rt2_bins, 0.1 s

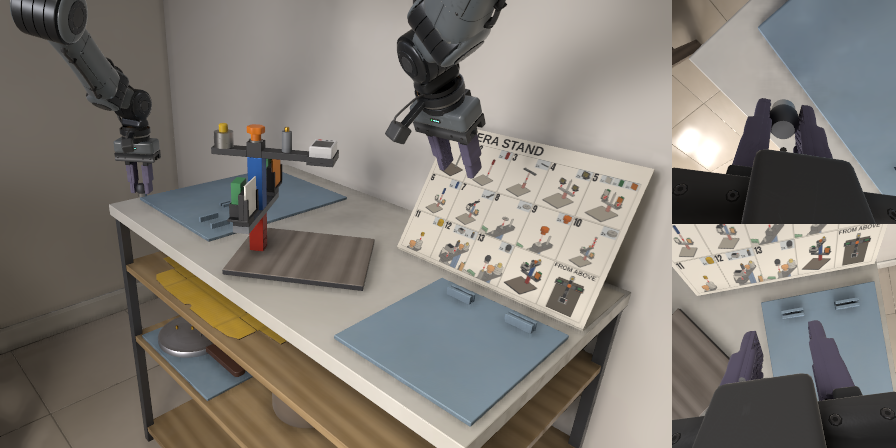R 350 -311 277, 53 0 -85, 0 -100 0, 43. L 162 471 58, 0 0 -100, 68 -73 0, 25. Base. Camera -359 -756 511, 65 65 -39, 72 -69 4

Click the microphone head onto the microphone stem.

0 128 128 128 128 128 128 139 132 112 142 128 128 126 254 128 128 128
